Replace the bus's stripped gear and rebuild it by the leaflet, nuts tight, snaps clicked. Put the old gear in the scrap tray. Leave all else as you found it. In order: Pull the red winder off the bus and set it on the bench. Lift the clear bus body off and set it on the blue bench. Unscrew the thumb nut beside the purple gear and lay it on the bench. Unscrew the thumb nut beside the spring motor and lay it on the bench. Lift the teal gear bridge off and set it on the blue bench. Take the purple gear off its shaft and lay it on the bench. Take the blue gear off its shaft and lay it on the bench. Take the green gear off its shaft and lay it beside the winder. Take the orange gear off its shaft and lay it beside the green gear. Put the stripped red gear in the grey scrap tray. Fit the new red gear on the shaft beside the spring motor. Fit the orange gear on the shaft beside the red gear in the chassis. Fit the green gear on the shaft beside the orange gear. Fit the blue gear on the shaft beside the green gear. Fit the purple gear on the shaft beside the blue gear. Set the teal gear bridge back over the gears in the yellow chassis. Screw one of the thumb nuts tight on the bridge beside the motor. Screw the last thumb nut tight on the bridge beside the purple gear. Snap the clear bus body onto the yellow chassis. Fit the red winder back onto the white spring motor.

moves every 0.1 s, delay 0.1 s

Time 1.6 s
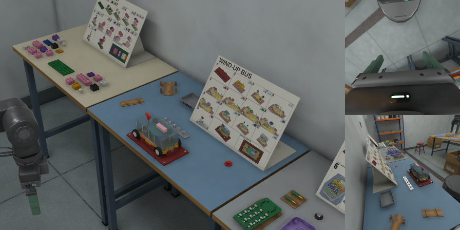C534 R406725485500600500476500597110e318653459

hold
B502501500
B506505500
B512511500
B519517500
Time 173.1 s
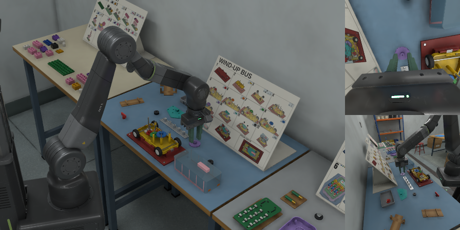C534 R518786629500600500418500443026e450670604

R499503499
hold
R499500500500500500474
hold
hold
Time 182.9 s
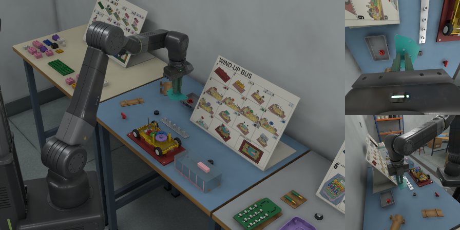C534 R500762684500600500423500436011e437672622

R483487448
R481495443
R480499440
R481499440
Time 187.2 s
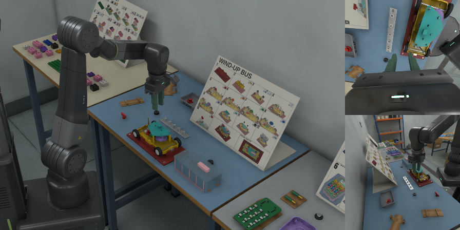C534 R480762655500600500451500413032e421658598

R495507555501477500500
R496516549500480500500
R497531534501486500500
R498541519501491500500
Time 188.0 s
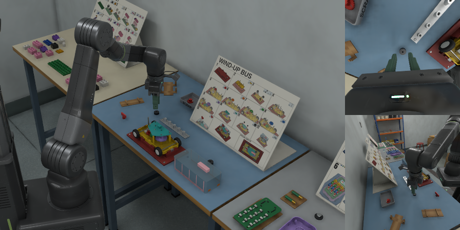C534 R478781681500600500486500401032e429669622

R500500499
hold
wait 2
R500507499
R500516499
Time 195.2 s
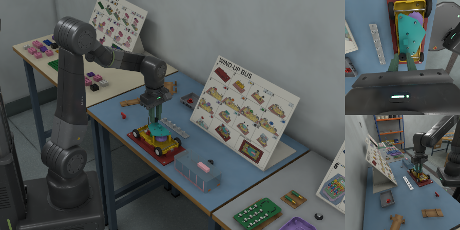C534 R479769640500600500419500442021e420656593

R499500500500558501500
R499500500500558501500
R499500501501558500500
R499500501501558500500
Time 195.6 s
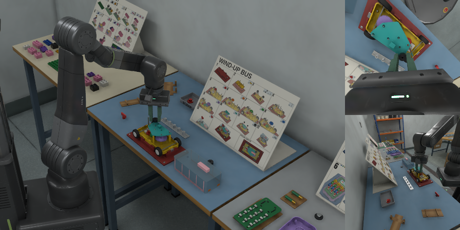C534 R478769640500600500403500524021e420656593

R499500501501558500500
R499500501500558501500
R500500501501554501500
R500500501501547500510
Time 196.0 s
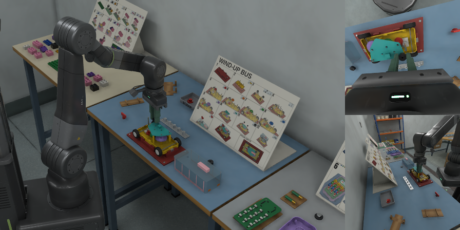C534 R478770640500600500454500589021e420656593

R500500501501528500508
R500500501501510500500
hold
hold
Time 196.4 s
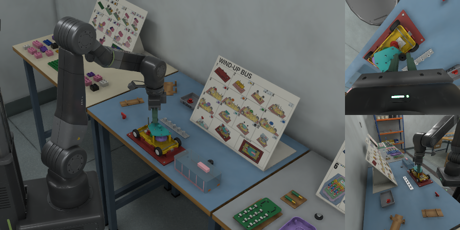C534 R478770640500600500497500600027e420656593

hold
R500499499500500500500
hold
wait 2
R499488499500481500500
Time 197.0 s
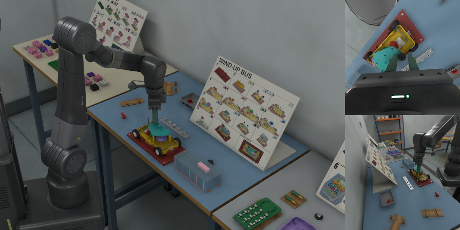C534 R478770640500600500497500600029e420656593

R500478498500461500500
R500482498500451500500
R500494499500448500500
R500499500500446500500
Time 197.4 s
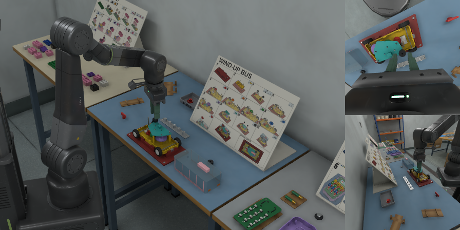C534 R478764640500600500453500588029e417656590

R500500500500446500500
R500500499500446500500
R500500499500446499500
R500499499500446499500
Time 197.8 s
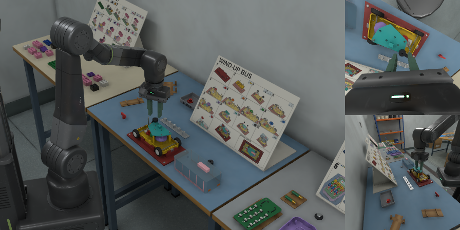C534 R478764640500600500404500528029e418656590

R499499499500446500500
R499500500500446500500
R500500500500446500500
R500499499500446500500
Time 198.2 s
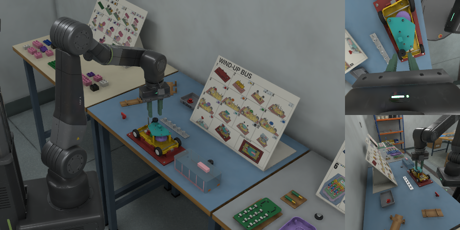C534 R478763640500600500413500451029e417656590

R500499499500447500500
R500500499501447500500
R500500500501446500500
R500499499500446499500
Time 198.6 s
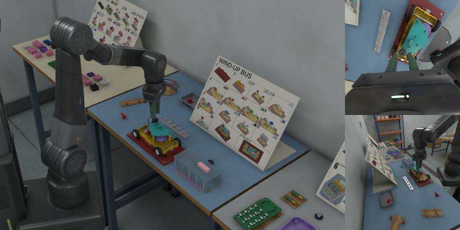C534 R478763640500600500474500404029e418656590

R499501499500448499500
R499511499500458500500
R500520500500471500500
R500516500500485500500
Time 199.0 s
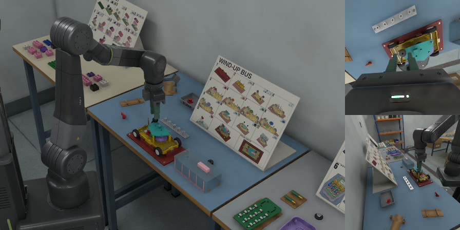C534 R478765640500600500545500410029e418656591

R499506499500495500471
R499501499
hold
hold
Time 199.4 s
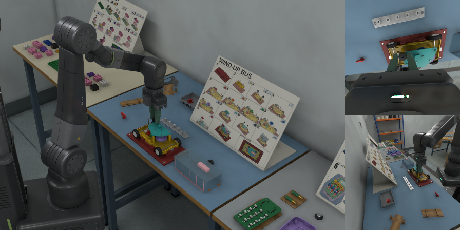C534 R478770640500600500556500417021e420656593

hold
hold
R500500499500520500500
R499500499500540500500
R499500499500551500500
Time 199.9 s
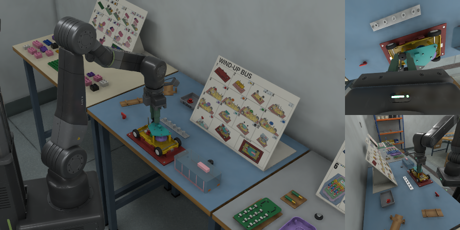C534 R478770640500600500539500408021e420656593

R499500499500555500500
R499500499500558500500
R499500500500558500500
R499500500500558500500
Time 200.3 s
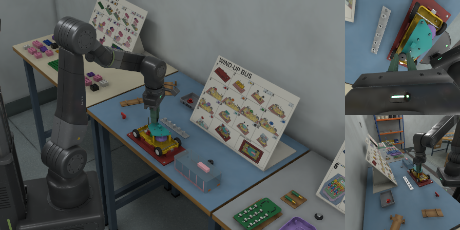C534 R478770640500600500460500408021e420656593

R499500500500558500500
R499500500500558500500
R499500500500558500500
R499500500500558500500
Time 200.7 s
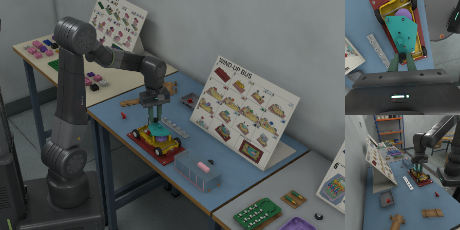C534 R478770640500600500405500470021e420657593

R499500500500558500500
R499500500500559500500
R499500500500559500500
R499500500500558500500
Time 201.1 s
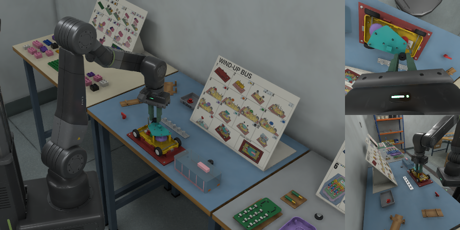C534 R478770640500600500415500553021e420657593

R500500500500557500500
R500500500500554500500
R500500500500547500510
R499500500500528500508
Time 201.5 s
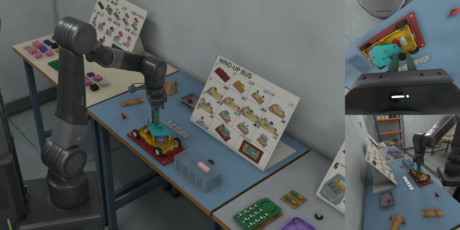C534 R479770640500600500480500598021e420657593

R499500500500510500500
hold
hold
hold
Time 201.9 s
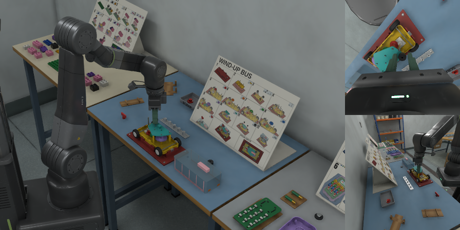C534 R478770640500600500497500600029e420657593

hold
hold
R500487499500481500500
R500477499500461500500
R500481499501451500500
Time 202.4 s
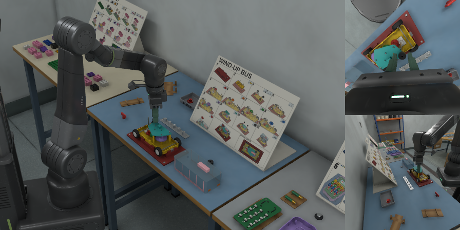C534 R478766640500600500478500598029e419656593

R500493499500448500500
R500499499500447500500
R500500499500446500500
R500500499500446500500
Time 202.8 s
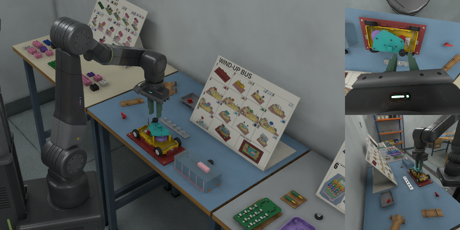C534 R478763640500600500417500555029e417656590

R500500500500446500500
R500500500500446500500
R500500499501446500500
R500499499501446499500
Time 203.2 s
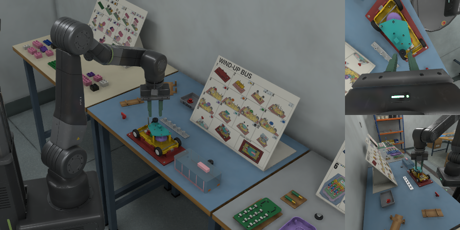C534 R479764640500600500402500479029e418656591

R499499499500446499500
R499499499500446500500
R500500499500447500500
R500500500500447500500
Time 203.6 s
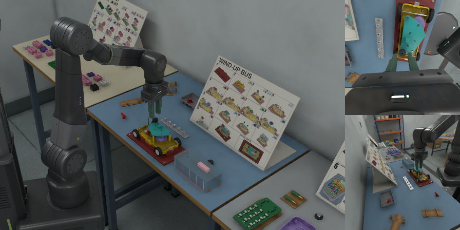C534 R478763640500600500447500415029e417656590

R499500500500446500500
R500499500500446500500
R500501499500448500500
R500511499501458500500
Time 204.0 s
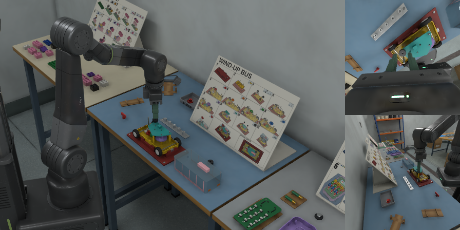C534 R479763640500600500523500403029e418656590

R500520499501471500500
R500516499500486500500
R500507499500495499471
hold
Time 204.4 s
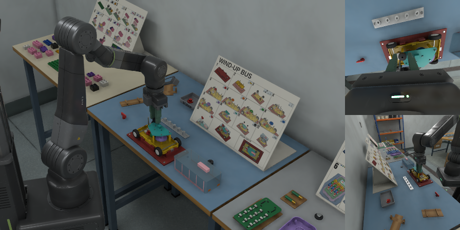C534 R479770640500600500556500417029e420657593

hold
hold
hold
hold
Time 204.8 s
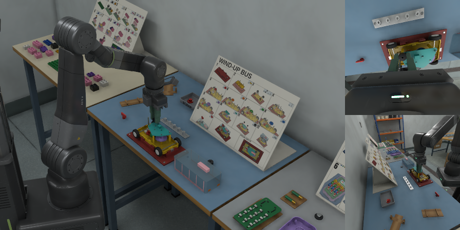C534 R479770640501600500556500417021e420656593

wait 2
R500500499500520501500
R500500499500540501500
R500500499500551500500
R499500499500555500500
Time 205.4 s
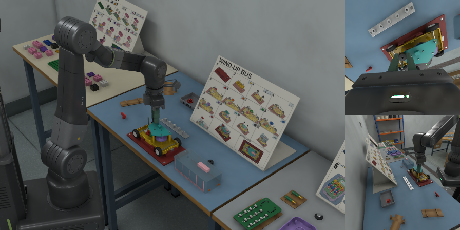C534 R479770640500600500522500402021e420657593

R499500499500558500500
R499500499500558500500
R499500499500558500500
R499500499500558500500
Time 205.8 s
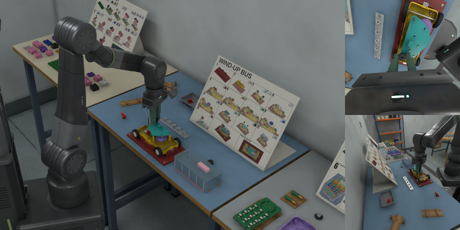C534 R479770640500600500442500419021e420657593

R499500499500558500500
R499500500500558500500
R499500500500559500500
R499500500500559500500
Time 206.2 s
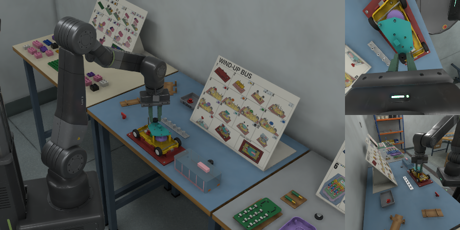C534 R478770640500600500400500491021e420657593

R500500500500558500500
R500500500501558500500
R500500500501558500500
R500500500500557500500
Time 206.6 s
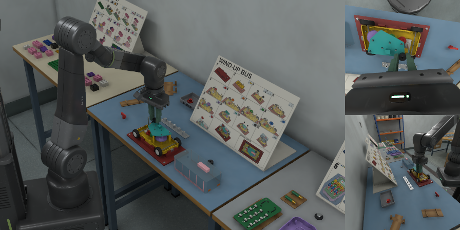C534 R478770640500600500429500570021e420657593

R500500500500554500500
R500500500500547500510
R500500500500528500508
R500500500500510500500
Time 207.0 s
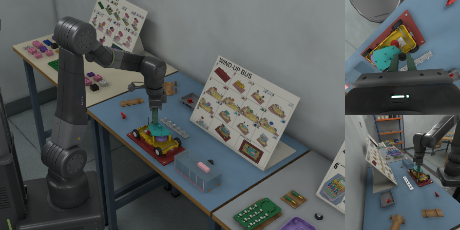C534 R478770640500600500493500600021e420657593

hold
hold
hold
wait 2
R500487499501481500500
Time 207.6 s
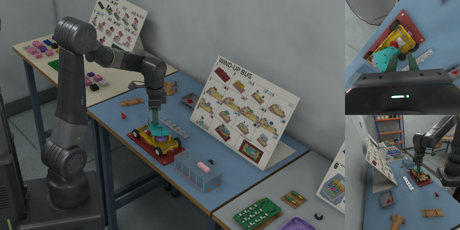C534 R478770640500600500496500600029e420657593

R500476499501461500500
R500481499500451500500
R500493499500448500500
R500499499500447500500
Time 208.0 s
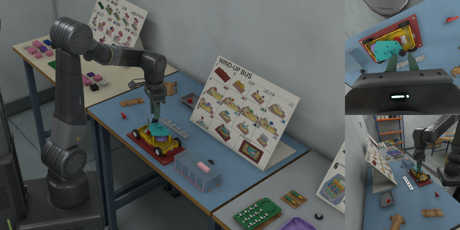C534 R478763640500600500452500588029e417656590

R500500499500446500500
R500500499500446500500
R500500500500446499500
R500499500500446499500
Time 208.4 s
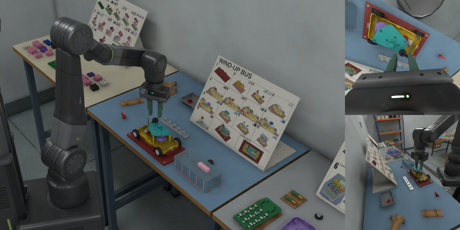C534 R479763640500600500404499528029e418656590

R499499499500446500500
R499500499500447500500
R500500499500447500500
R500500500500446500500
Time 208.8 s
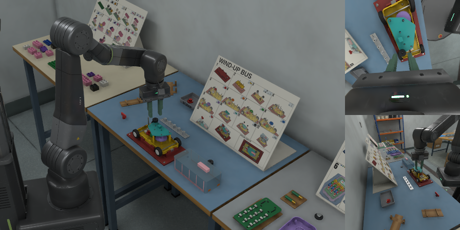C534 R478763640500600500413500451029e417656590

R500499500500446500500
R500499499501446500500
R500499499501446500500
R500500499500446499500
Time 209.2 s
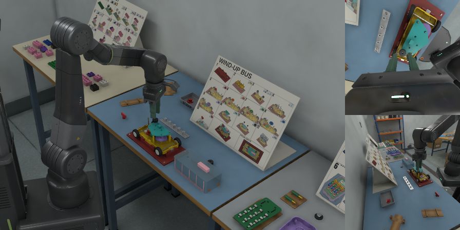C534 R479763640500600500474500403029e418656590

R499502500500448499500
R499511499500459500500
R500520499500472500500
R500517499500485500500
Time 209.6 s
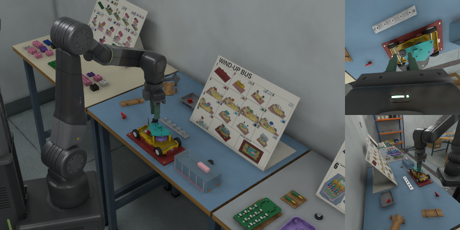C534 R478765640500600500544500410029e418656591

R500507500500495500471
hold
R499500499
hold
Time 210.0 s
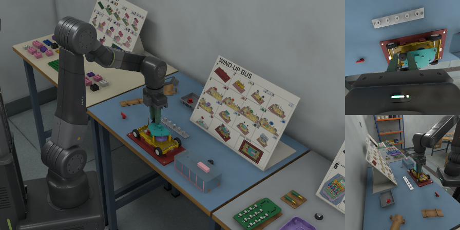C534 R479770640500600500556500417021e420657593

hold
hold
R500500499500519500500
R500500499500539500500
R500500499500551500500
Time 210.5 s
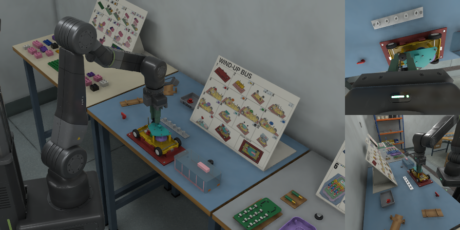C534 R479770640500600500547500412021e420657593

R500500499500556500500
R499500499500558500500
R499500499500558500500
R499500499500558500500
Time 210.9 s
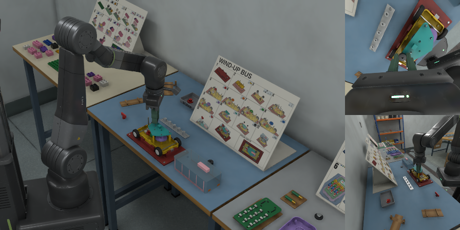C534 R479770640500600500470500405021e420657593

R499500499500558500500
R499500499500558500500
R499500499500558500500
R499500500500558500500
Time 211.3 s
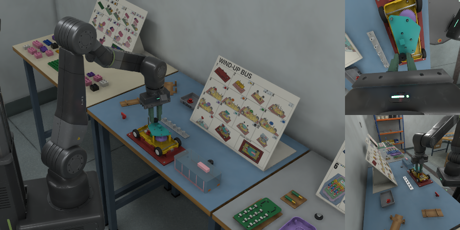C534 R479770639500600500408500460021e420657593

R499500500500558500500
R499500500500558500500
R499500500500558500500
R499500500500558500500
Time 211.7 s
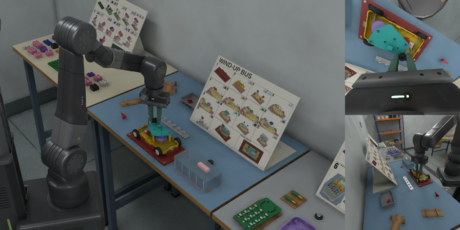C534 R478770640500600500410500543021e420657593

R500500500500558500500
R500500500500554500500
R500500500500547500510
R500500500500528500508
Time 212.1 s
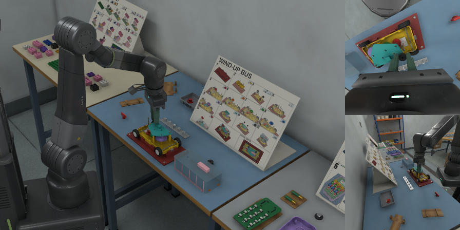C534 R478770640500600500472500596021e420657593

R500500500500510500500
hold
hold
hold
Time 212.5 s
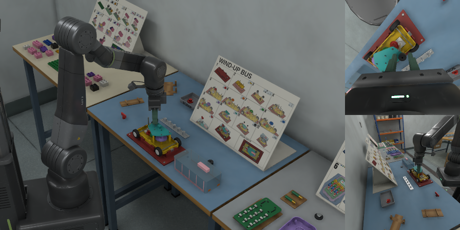C534 R478770640500600500497500600029e420657593

hold
hold
R500487499500481500500
R500476499500462500500
R500480499501451500500
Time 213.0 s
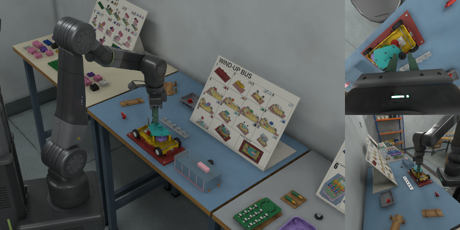C534 R478767640500600500478500598029e419656593

R500493499500448500500
R500499500500446500500
R500500500500446500500
R500500499500446500500
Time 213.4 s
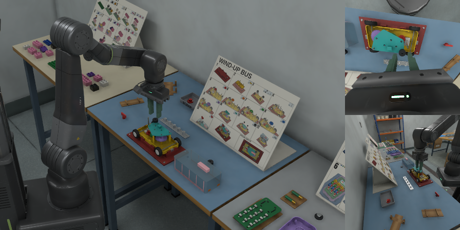C534 R478763640500600500416500555029e417656590

R500500499500446499500
R500500499501446499500
R499499499500446500500
R499499499500447500500
